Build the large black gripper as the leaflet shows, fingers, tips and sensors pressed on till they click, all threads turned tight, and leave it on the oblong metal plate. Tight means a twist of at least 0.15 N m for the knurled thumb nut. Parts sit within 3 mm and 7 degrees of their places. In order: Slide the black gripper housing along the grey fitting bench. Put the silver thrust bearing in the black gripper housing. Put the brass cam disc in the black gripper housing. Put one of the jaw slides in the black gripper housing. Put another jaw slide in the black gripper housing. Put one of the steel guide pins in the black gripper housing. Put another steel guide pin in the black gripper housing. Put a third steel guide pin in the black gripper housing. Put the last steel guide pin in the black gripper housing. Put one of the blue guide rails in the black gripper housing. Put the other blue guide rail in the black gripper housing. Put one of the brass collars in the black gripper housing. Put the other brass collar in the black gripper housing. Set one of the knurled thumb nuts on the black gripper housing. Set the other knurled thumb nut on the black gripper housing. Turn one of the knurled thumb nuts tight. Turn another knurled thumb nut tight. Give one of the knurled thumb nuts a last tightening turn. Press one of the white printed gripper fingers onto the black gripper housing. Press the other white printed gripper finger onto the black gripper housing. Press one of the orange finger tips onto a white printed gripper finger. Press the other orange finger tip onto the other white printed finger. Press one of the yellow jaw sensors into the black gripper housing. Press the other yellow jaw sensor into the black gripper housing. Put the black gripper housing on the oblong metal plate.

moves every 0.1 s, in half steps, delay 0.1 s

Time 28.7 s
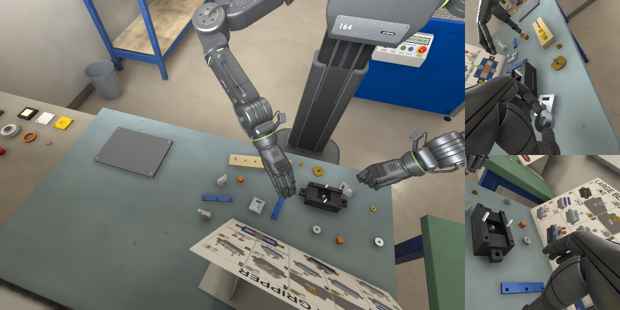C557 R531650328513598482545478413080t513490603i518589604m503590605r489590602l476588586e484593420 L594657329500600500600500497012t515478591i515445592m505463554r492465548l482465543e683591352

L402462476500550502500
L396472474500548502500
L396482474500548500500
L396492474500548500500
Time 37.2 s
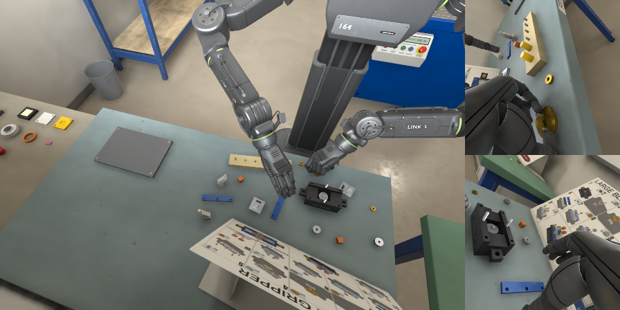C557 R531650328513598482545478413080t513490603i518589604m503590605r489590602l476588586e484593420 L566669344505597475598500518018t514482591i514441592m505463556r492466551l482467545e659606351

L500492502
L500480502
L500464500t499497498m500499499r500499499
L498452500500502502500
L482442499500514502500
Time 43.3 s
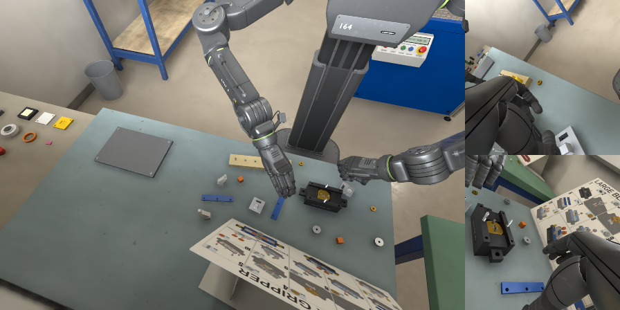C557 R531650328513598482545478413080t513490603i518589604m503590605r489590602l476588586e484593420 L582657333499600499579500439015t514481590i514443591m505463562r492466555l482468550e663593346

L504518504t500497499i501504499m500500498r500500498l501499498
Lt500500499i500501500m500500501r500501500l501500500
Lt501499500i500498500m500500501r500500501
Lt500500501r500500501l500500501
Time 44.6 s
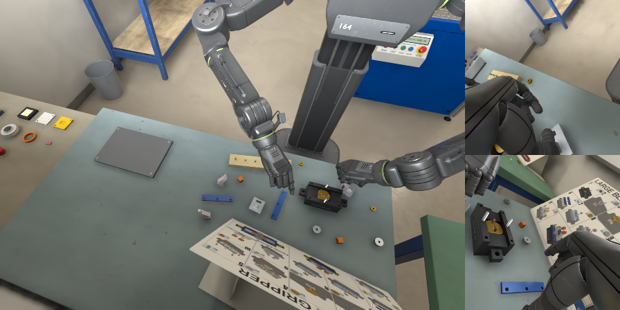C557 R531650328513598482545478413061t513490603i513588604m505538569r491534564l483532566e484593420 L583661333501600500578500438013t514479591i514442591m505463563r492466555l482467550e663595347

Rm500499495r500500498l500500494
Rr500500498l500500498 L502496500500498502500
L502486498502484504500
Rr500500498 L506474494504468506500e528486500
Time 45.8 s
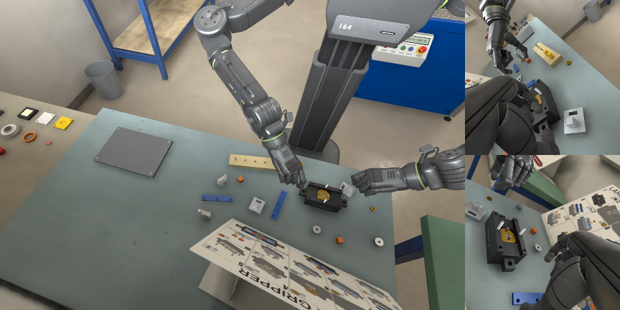C557 R542651329511599488554484417034t513506596i513569593m505536563r491533555l482532550e487594414 L589651320490599504599510487013t514479591i514442591m505463563r492466555l482467550e678590349

R630514494507480508500t501511496i501491499e558514425 L524492454501452510500
R628516492507482508500t501508499i501495500e568516422 L521494462501452510500
R626520490507482508500t500503500i500496500 L518496471499454510500
R619524489507482508500 L514496475499452508500
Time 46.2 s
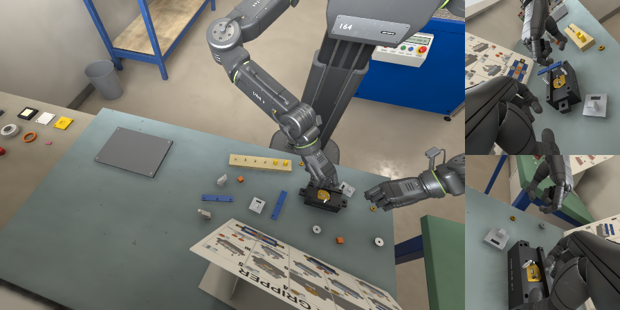C557 R563653328508599493564490424018t514518590i514559591m505536563r491533555l482532550e498597401 L592650312484599501598516515013t514479591i514442591m505463563r492466555l482467550e682587351

R604528490507480508500 L513498481499452508500
R584526491505480508500t500503500 L509496485497456508500
R560524493505480510500 L504496494499470508500
R542522495505482508500t500501500
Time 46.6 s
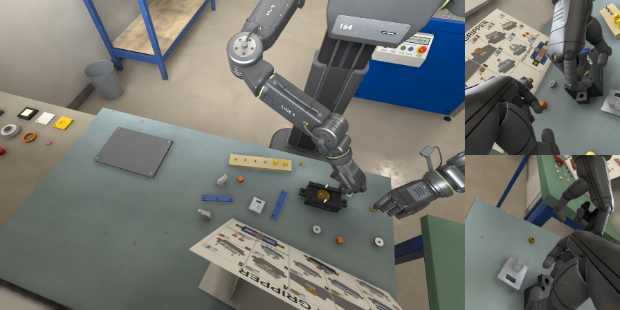C557 R580658326503600498573496431015t514519591i514558591m505536563r491533555l482532550e510599392 L595650307480598495589520540013t514479591i514442591m505463563r492466555l482467550e685584351

R524514496502488506500t500503499i501495499m500500499r500501499l500500499 L500498502500494502500
Rt500501500i500499500m500501500r500501500l500501500
Rt500504499i500497499m500500499
Rt500500501i499502501m500500501r500500501 L498498504
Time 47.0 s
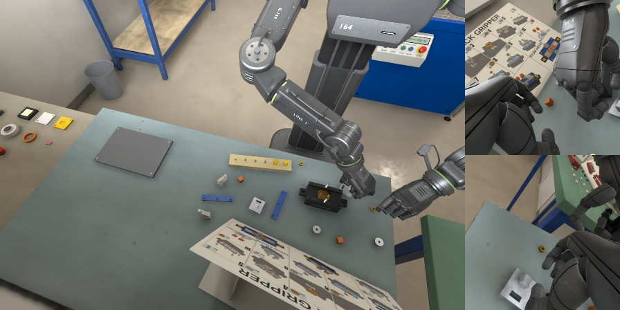C557 R585661325500600500577500436012t514522590i515556591m505536562r492534555l482533550e514599390 L595650307479598494587522544013t514479591i514442591m505463563r492466555l482467550e685584351

hold
Ri500502501l500499500
Rt500499500
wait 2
L498498504
R496500504 L496498506
hold
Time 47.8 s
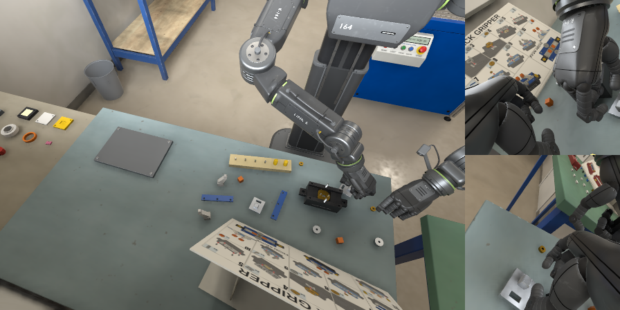C557 R584661325500600500577500436013t514521591i515557592m505536563r492534556l482532550e514599390 L595650307479598494587522544013t514479591i514442591m505463563r492466555l482467550e685584351

hold
hold
hold
R501510508
R503520514
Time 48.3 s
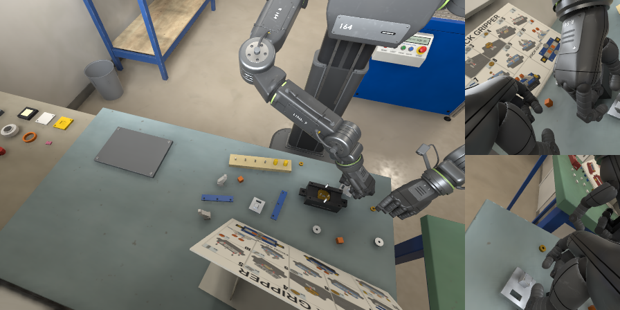C557 R584661325500600500577500436013t514521591i515557592m505536563r492534556l482532550e514600390 L594650307479598494587522544013t514479591i514442591m505463563r492466555l482467550e685584351

R503530514
R501532510
R500526506
R500518502
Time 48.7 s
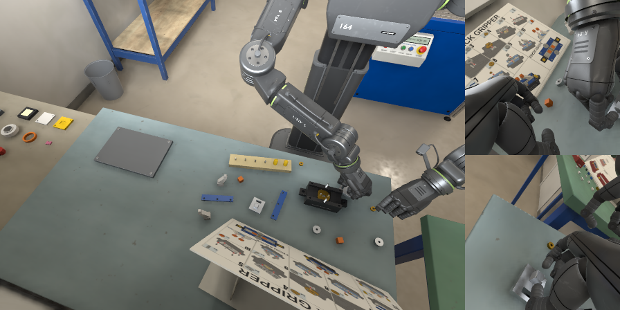C557 R585667327500600500577500436013t514521591i515557592m505536563r492534556l482532550e515602391 L594650307479598494587522544013t514479591i514442591m505463563r492466555l482467550e685584351

hold
hold
R498500504
hold
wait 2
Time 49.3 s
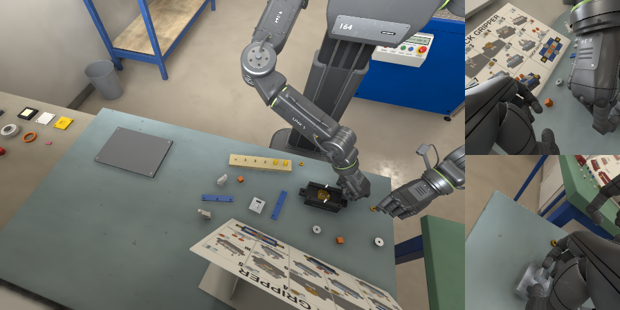C557 R585668327500600500577500436013t514521591i515557592m505536563r492534556l482532550e515603391 L594650307479598494587522544013t514479591i514442591m505463563r492466555l482467550e685584351

Rt501505500i500495500
hold
Ri501495500
Ri500500499
Rt500501500i500501500
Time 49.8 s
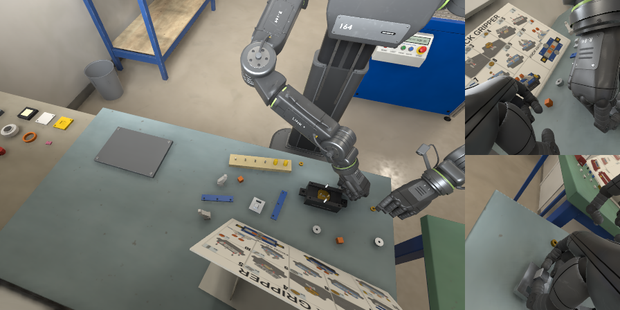C557 R585668327500600500577500436006t515526591i515553592m505536563r492534556l482532550e515603391 L594650307479598494587522544013t514479591i514442591m505463563r492466555l482467550e685584351

Rt500501500
Rt500502500
Rt500503500
Rt500504500
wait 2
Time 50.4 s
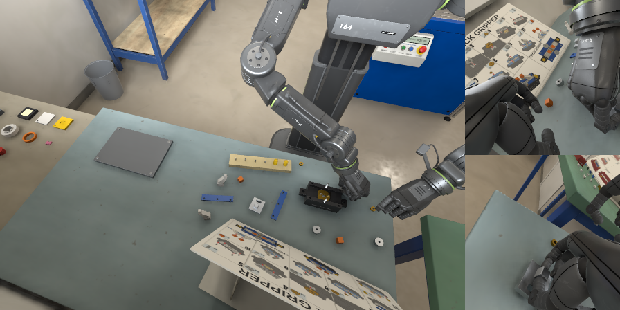C557 R585668327500600500577500436003t515530591i515554592m505536563r492534556l482532550e515603391 L594650307479598494587522544013t514479591i514442591m505463563r492466555l482467550e685584351

Rt500502500
Rt500503500
Rt500499499i500499499m500500499
Rt500501498i500496498r500500499l501501499
Rt501504497i501493497m500500497r500500497l501500498
Rt501506496i501492497
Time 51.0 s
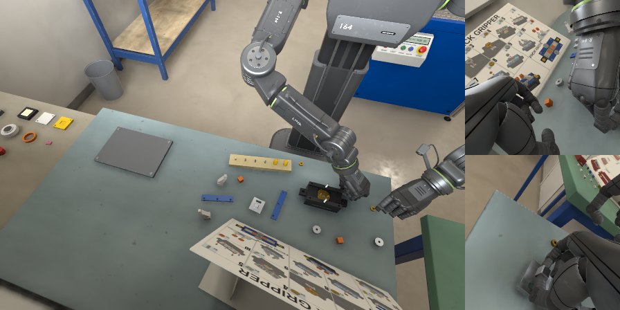C557 R585668326500600500577500436001t515531590i515553591m505536562r492534555l482533550e515603391 L594650307479598494587522544013t514479591i514442591m505463563r492466555l482467550e685584351

Ri501494498m500500497l501500498
Rt500506497m500500497r500500498l501500498
Rr500500498
Ri501494497m500500497r500500498l500500498
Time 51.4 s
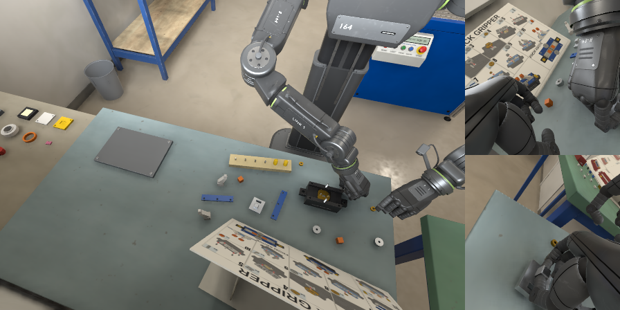C557 R585668327500600500577500436000t515531590i515552591m505536558r492534552l483533547e515603391 L594650307479598494587522544013t514479591i514442591m505463563r492466555l482467550e685584351

Rt501507497i501493497r500500498l500500498
hold
Rm500500498r500500498l500500498
R500496502
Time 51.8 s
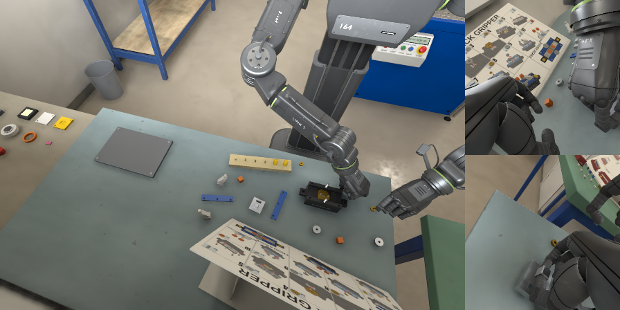C557 R585668327500600500577500436000t515531590i515552591m505536556r492533550l482533545e515603391 L594650307479598494587522544013t514479591i514442591m505463563r492466555l482467550e685584351

R500490502
R500480502m500501498r500501499l500501499
R498470502e493478492
R498460502500498500500e491474493
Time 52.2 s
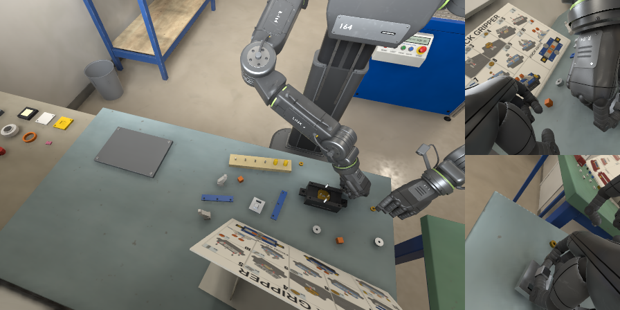C557 R585666326500600500577500436001t515531590i515552591m505537553r492534549l482533543e514602391 L594650307479598494587522544013t514479591i514442591m505463563r492466555l482467550e685584351

R494450500498492502500
R488444497496486502500r500501499l500501500
R467448485494478502500
R446458472492470501500
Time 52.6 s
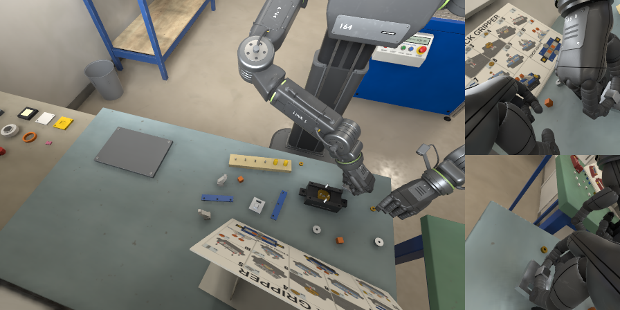C557 R583658326499600499580500440001t515531590i515552591m505537553r492535548l482534543e512597390 L594650307479598494587522544013t514479591i514442591m505463563r492466555l482467550e685584351

R437474467490466501500
R441490469490464501500r499501499
R454504476490464501500
R467514485490464501500
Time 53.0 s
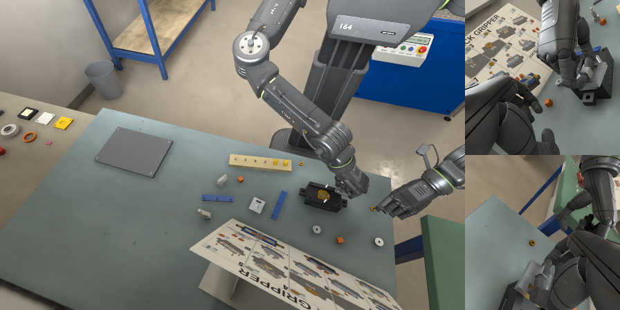C557 R574654320499600493590498457001t515531590i515552591m505537553r492536547l482535543e510596391 L594650307479598494587522544013t514479591i514442591m505463563r492466555l482467550e685584351

R481512493492474501500
hold
L498498504
hold
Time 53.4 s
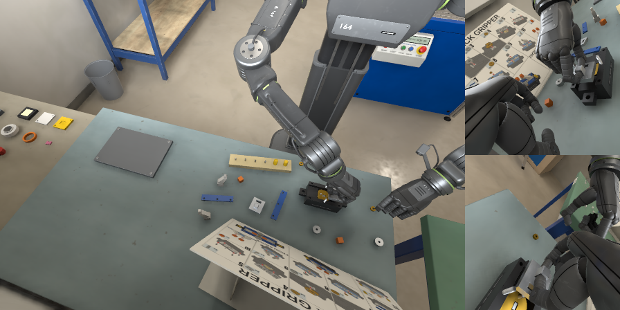C557 R570656318500599489595496470001t515531590i515552591m505537553r491536547l482535543e512598391 L594650307479598494587522544013t514479591i514442591m505463563r492466555l482467550e685584351

hold
hold
R496500502
hold
R494500504
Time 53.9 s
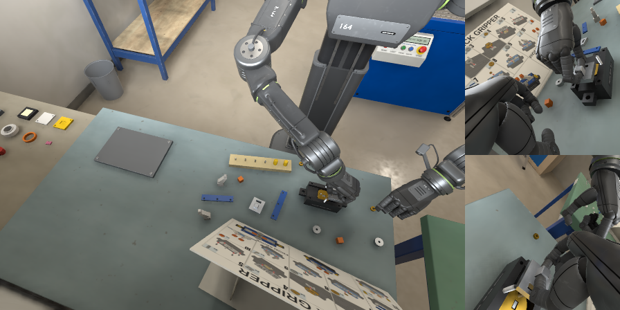C557 R570656318500599489595497470001t515531590i515552591m505537553r491536547l482535543e512598391 L594650307479598494587522544013t514479591i514442591m505463563r492466555l482467550e685584351

R496502504
R498506504
R500508502
R500506502
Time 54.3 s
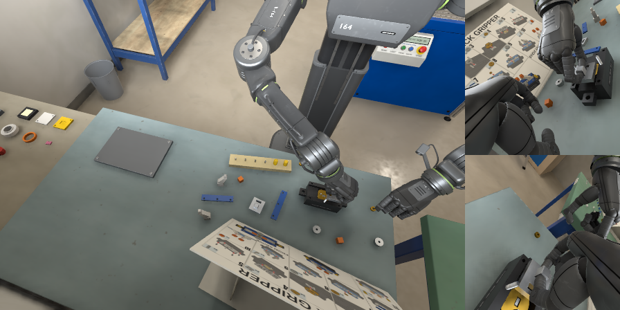C557 R570657318500599489595497470001t515531590i515552591m505537553r491536547l482535543e512599391 L594650308479598494587522544013t514479591i514442591m505463563r492466555l482467550e685584351

hold
R500500504
hold
R500498506502500500500
R500500504504500500500
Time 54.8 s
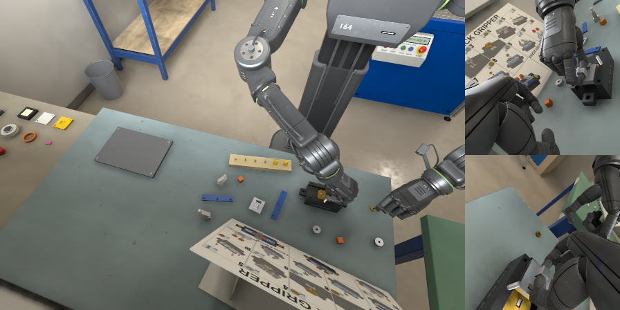C557 R570658318500599489595497470001t515531590i515552591m505537553r491536547l482535543e512599391 L594650308479598494587522544013t514479591i514442591m505463563r492466555l482467550e685584351

R500500504508500497500
R498500502510500497500
R498500502512500497500
R498500502512500497500
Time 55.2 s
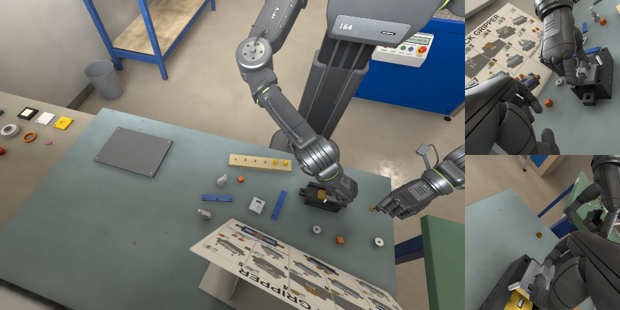C557 R570658318501600495595497470001t515531590i515552591m505537553r491536547l482535543e513600390 L594650307479598494587522544013t514479591i514442591m505463563r492466555l482467550e685584351

R500500502510500495500
R500502502508500497500
R500504502506500498500
R500504502
